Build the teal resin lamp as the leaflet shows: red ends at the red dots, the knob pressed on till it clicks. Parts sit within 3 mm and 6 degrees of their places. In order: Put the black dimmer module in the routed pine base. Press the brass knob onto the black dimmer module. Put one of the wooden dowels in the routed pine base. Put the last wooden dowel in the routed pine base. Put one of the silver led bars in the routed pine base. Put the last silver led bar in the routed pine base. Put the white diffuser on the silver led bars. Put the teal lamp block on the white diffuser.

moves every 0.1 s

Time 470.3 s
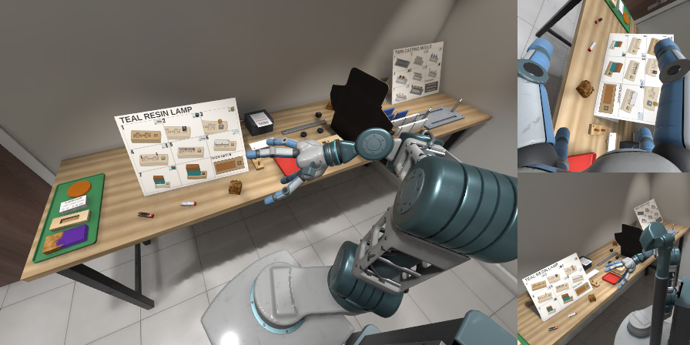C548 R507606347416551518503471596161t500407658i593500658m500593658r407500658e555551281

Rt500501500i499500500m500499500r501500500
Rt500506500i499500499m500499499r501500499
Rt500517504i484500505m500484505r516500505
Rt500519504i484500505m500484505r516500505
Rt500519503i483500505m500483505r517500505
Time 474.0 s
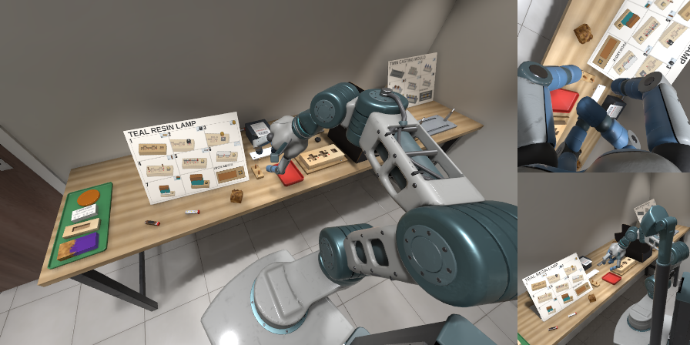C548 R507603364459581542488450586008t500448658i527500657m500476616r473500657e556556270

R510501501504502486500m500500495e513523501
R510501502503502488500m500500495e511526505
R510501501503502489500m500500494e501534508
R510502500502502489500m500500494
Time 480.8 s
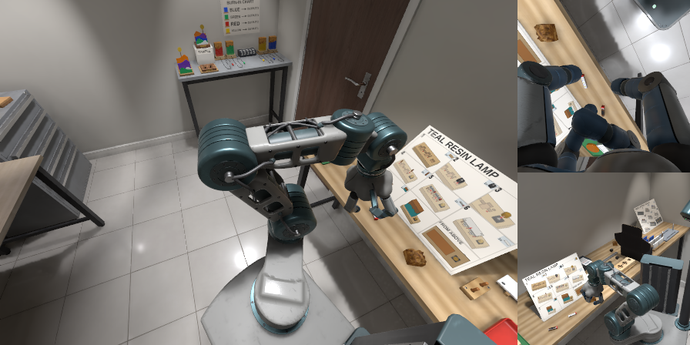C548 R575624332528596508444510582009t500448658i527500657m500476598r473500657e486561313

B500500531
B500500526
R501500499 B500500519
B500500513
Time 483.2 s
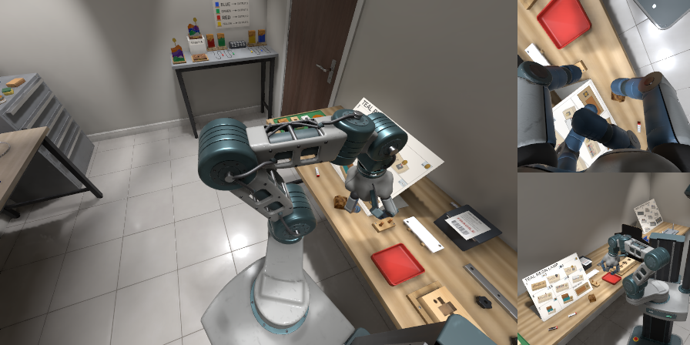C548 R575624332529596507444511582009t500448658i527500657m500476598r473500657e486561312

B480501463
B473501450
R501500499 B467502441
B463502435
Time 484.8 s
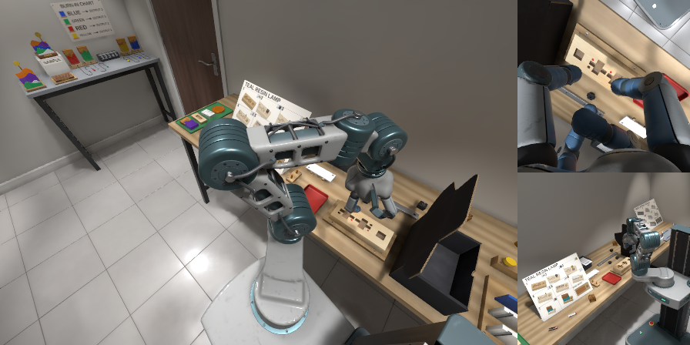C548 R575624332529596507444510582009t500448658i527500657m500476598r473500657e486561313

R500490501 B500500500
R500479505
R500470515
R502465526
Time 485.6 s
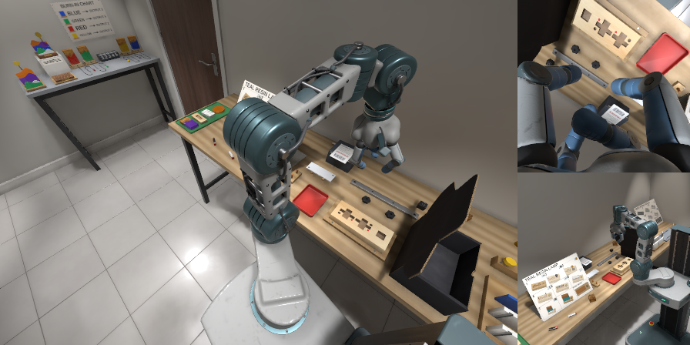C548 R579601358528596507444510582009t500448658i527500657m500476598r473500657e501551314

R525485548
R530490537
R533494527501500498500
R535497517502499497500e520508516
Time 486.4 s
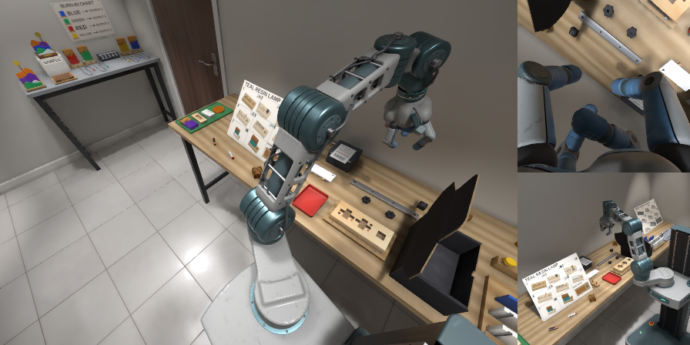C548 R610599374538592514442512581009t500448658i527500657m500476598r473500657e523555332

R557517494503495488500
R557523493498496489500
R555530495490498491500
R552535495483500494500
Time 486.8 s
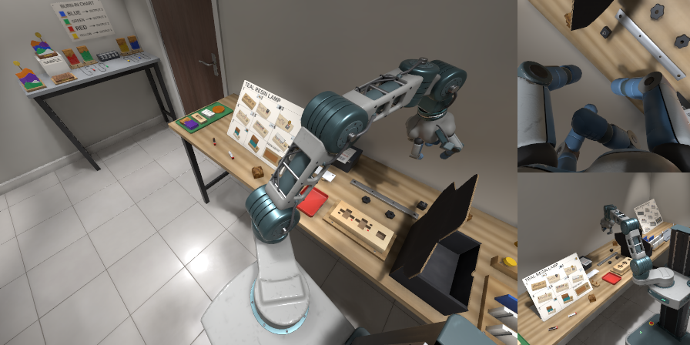C548 R634610373549587509440526576009t500448658i527500657m500476598r473500657e536559335

R546540495479501496500
R541544495476502498500
R536548493475503500500
R532551492476504501500
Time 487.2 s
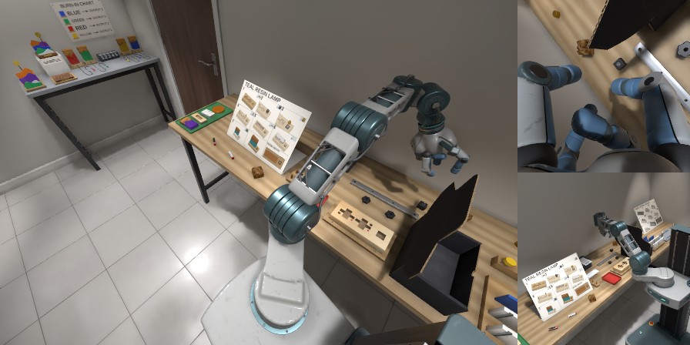C548 R649626370549585482442548566009t500448658i527500657m500476598r473500657e558573351

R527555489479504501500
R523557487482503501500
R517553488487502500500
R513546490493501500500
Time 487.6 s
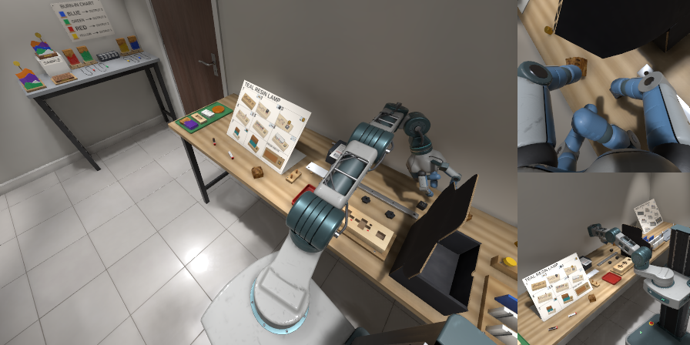C548 R659652365547578458444563554009t500448658i527500657m500476598r473500657e575592360

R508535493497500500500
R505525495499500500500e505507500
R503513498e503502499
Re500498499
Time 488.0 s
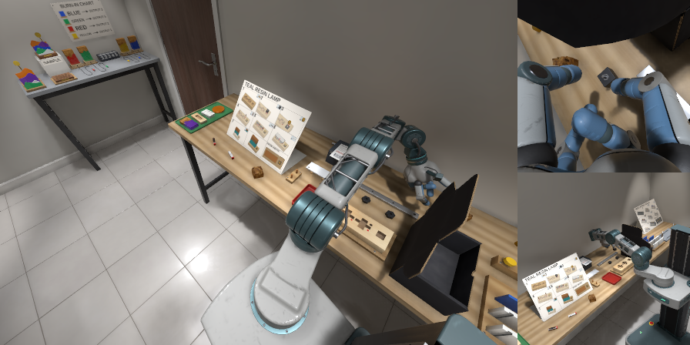C548 R661661363547577456444564553009t500448658i527500657m500476598r473500657e578597360

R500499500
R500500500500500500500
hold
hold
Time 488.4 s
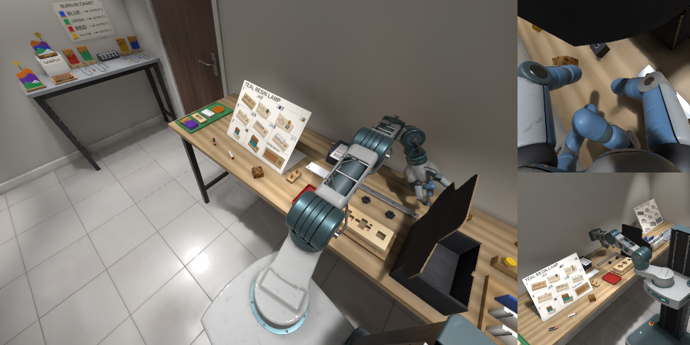C548 R661661363547577456444564553009t500448658i527500657m500476598r473500657e578597360

hold
R500493501
R500487503
R500488505e511517500
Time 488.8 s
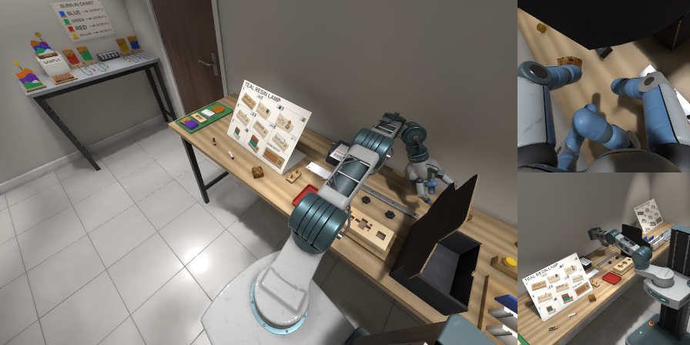C548 R662657364547577456444564553009t500448658i527500657m500476598r473500657e579597360

R497494505e511522498
Re505514498
hold
hold
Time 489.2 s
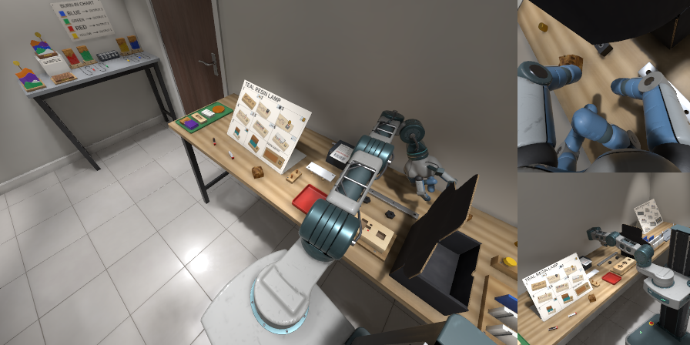C548 R661656365547577456444564553009t500448658i527500657m500476598r473500657e581603360

hold
hold
hold
R493498506
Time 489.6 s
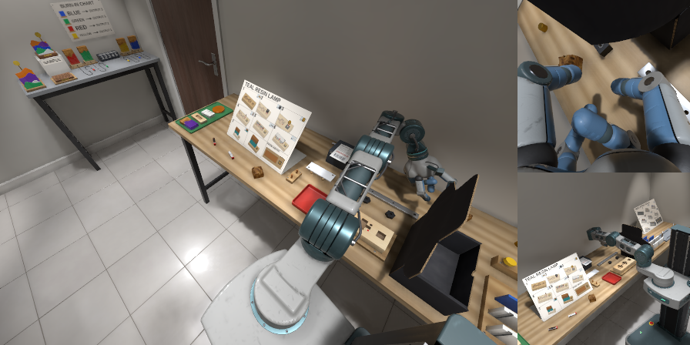C548 R661656365547577456444564553009t500448658i527500657m500476598r473500657e581603360

R487494512501500500500e485489510
R480485521504500499500e479480512
R478477526507501497500e477469505
R483474519510501496500e477450493
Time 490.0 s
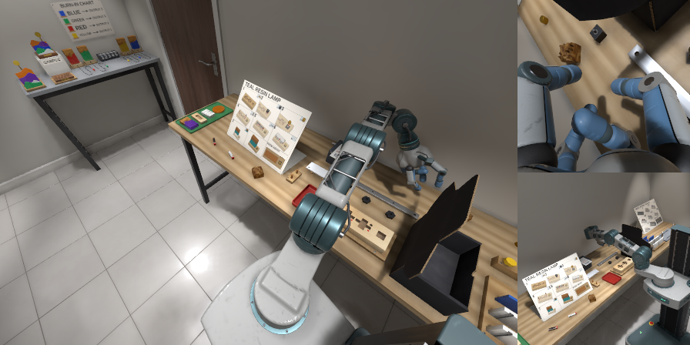C548 R653651373548578460446562556009t500448658i527500657m500476598r473500657e573595363

R488476510512502497500
R489477505513502497500
R490475506515501497500
R491466504520502496500
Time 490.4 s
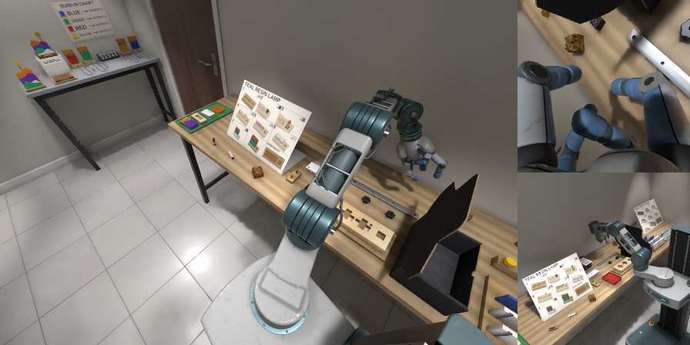C548 R648639378552582477451551571009t500448658i527500657m500476598r473500657e564574354

R492456502525504496500
R493450500528505497500
R494449499528505498500
R495449499528506499500
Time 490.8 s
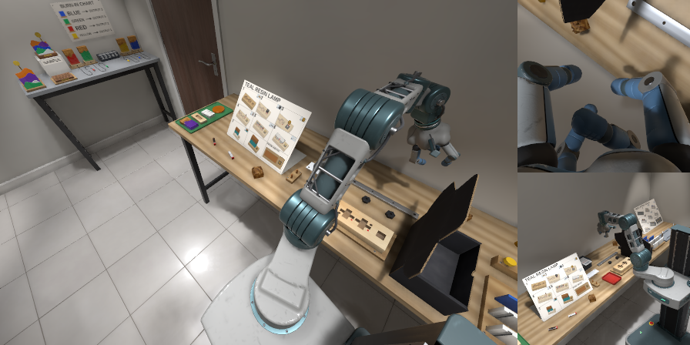C548 R645618379556583507459520589009t500448658i527500657m500476598r473500657e553558336

R494449500528506501500
R490449501527506503500
R485451502526507504500
R475455503525507506500
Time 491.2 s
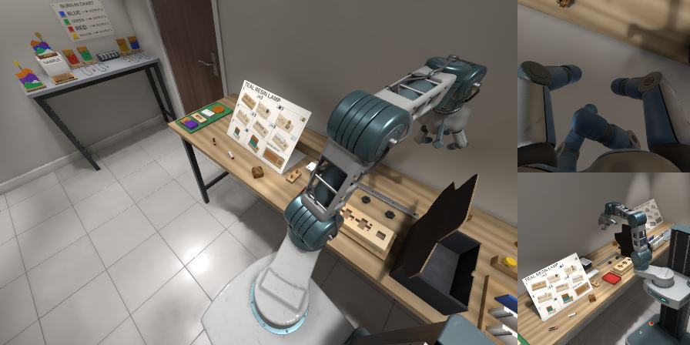C548 R641599380555578530467487594009t500448658i527500657m500476598r473500657e544552322

R466461504523506507500
R461470503518505507500
R461478502513503506500
R472482502508501504500
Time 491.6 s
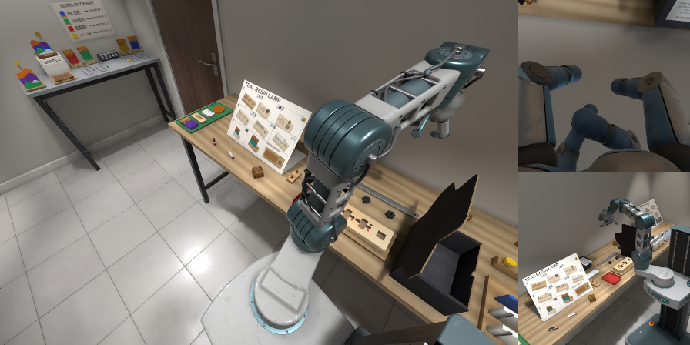C548 R623585382551572547478458588009t500448658i527500657m500476598r473500657e533551311

R485484500
R495490500501500501500
hold
hold
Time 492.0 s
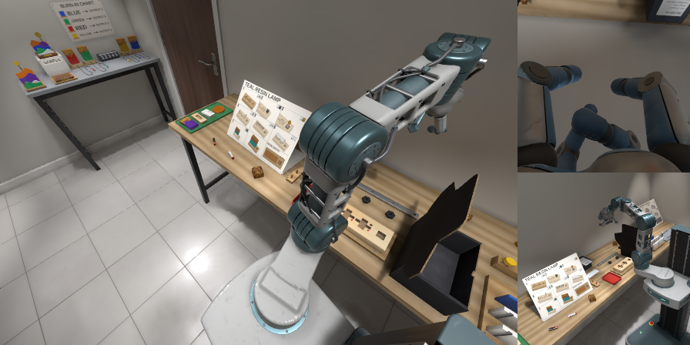C548 R620581382550572549478456587009t500448658i527500657m500476598r473500657e530551310

hold
hold
hold
B495500504
B486500510
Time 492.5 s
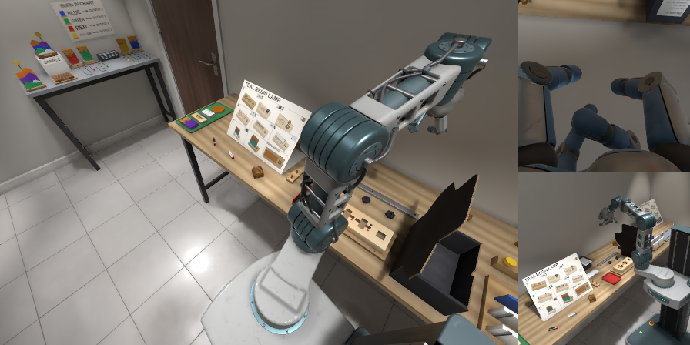C548 R620581382550572548478456587009t500448658i527500657m500476598r473500657e531551309

B476500517
B467499524
R500500500 B459499531
R499500500 B451498536
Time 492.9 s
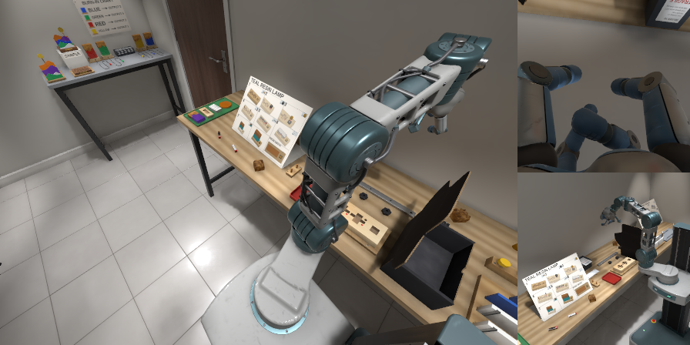C548 R620581382550572549478456587009t500448658i527500657m500476598r473500657e531551310

B445498539
B440498542
B436497544
B434497547
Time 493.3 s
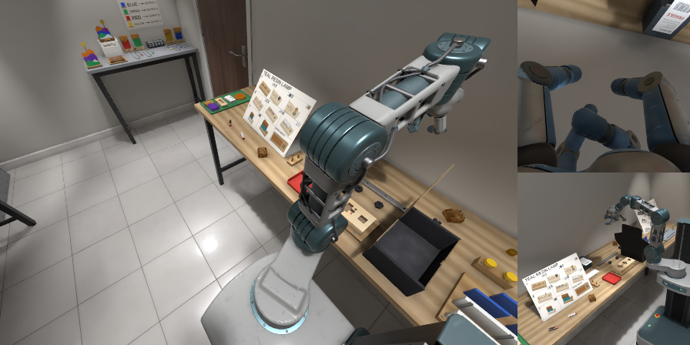C548 R620581382550572549478456587009t500448658i527500657m500476598r473500657e531551310

B433497546
B434497545
B437497544
B441497541
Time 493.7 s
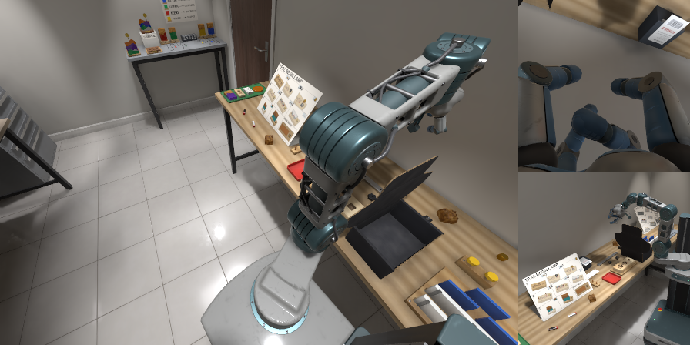C548 R620581382550572549478456587009t500448658i527500657m500476598r473500657e530551310

B446498537
B452498532
B459499527
B468499521
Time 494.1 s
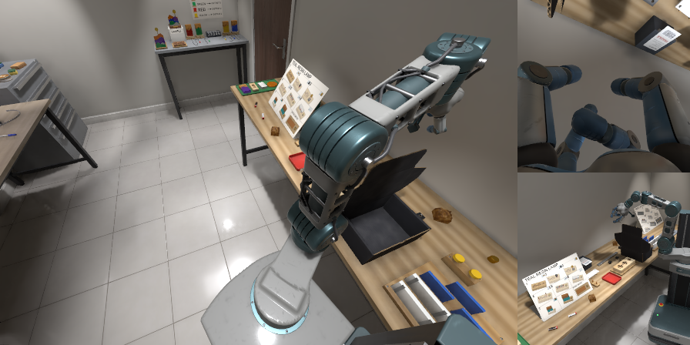C548 R620581382550572549478456587009t500448658i527500657m500476598r473500657e530551310

R500500501 B478499515
R500500501 B487499509
B495499500
B499500487
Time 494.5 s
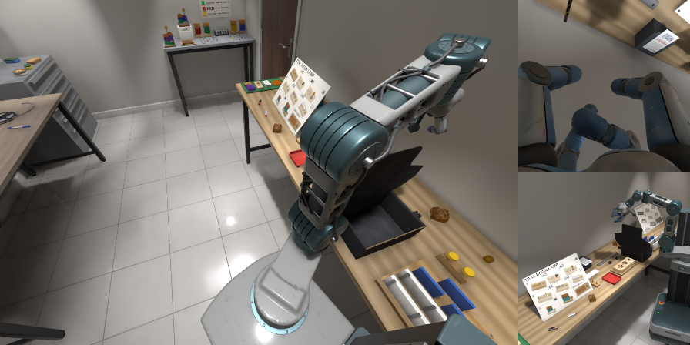C548 R620581382550572549478456587009t500448658i527500657m500476598r473500657e530551310

B498500471
R501500499 B495500456
B494500444
R501500498 B493500436
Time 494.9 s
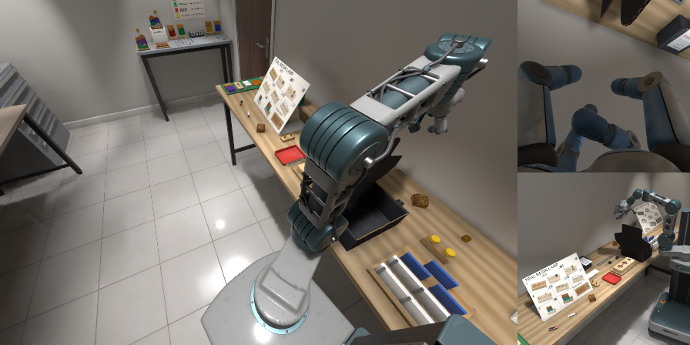C548 R620581382550572548478456587009t500448658i527500657m500476598r473500657e532551309

B493500433
R501500499500501500500 B493500436
Re503500497 B493500443
R499499501500500500500 B494500454
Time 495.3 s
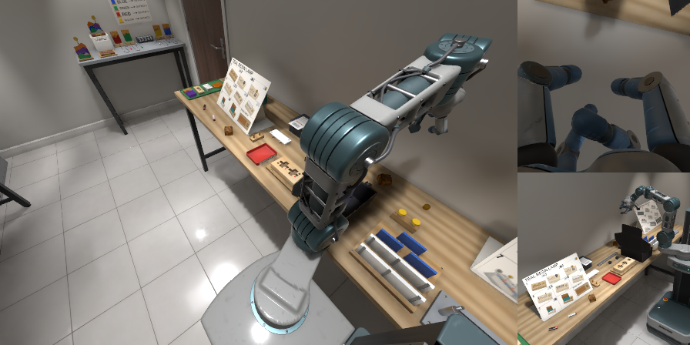C548 R621581381550572548479456587009t500448658i527500657m500476598r473500657e531551309

B496500468
R498500501 B498500486
R497500502
hold
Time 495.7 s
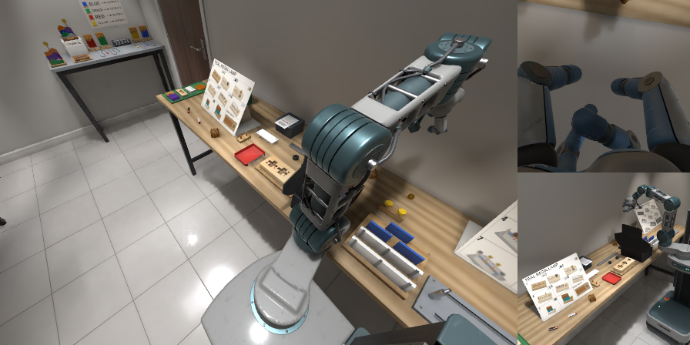C548 R620581382550572548479456587009t500448658i527500657m500476598r473500657e531551309

R500500500
hold
hold
R499495501501501500500
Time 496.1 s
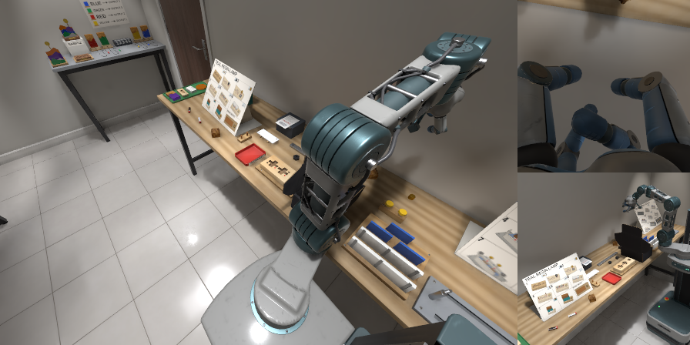C548 R620581382550572548479456587009t500448658i527500657m500476598r473500657e531551309

R498491501502502501500
R497497502505506504500
R497507503509511507500
R495517504512515510500
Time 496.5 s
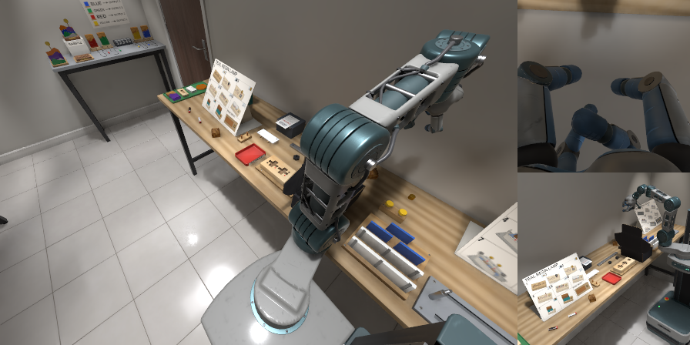C548 R619580383551571549490448585009t500448658i527500657m500476598r473500657e530551309

R494523504515519513500
R494527504516521514500
R495530505516521515500
R494531505515521517500
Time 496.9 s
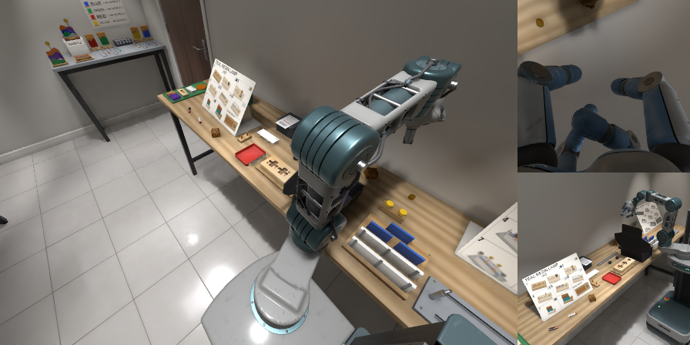C548 R617590385551570550521434572009t500448658i527500657m500476598r473500657e527552308

R495531504514521518500
R495531505513520519500
R495531506511520520500
R495531505509520521500
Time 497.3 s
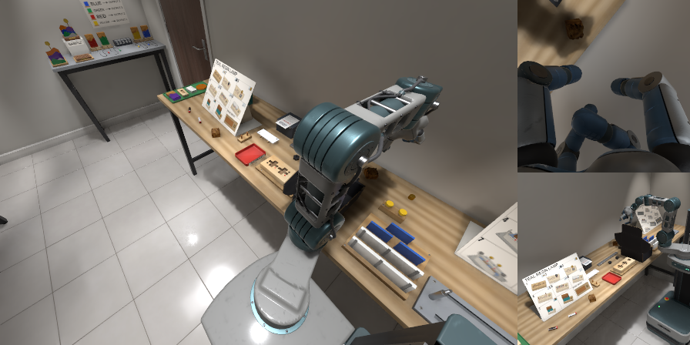C548 R614606387545575549563434542009t500448658i527500657m500476598r473500657e529551310

R496531504508520522500
R496531504506521523500
R497530505505521523500
R497530506503520523500
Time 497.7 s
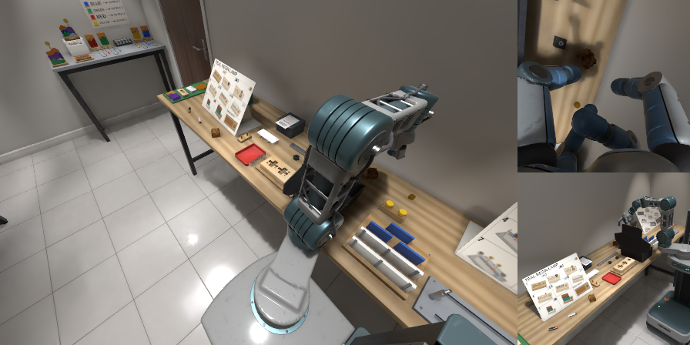C548 R612619389533584544590458512009t500448658i527500657m500476598r473500657e536551316

R497530505501520524500
R498530505499520524500
R498531505498520523500
R497532505496520523500
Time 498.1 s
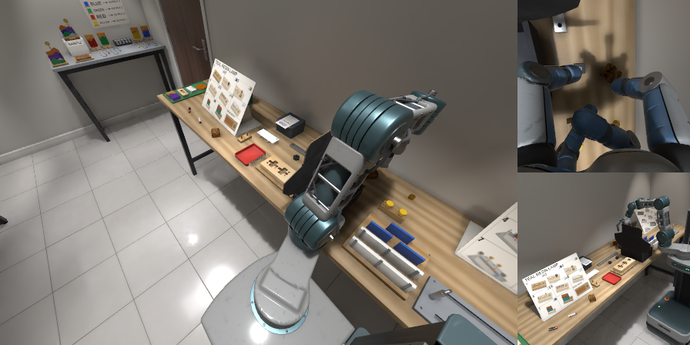C548 R611633391514593535598492483009t500448658i527500657m500476598r473500657e548553324

R497532505495520523500
R498533505493520522500
R498535505492519521500
R497535505492517518500
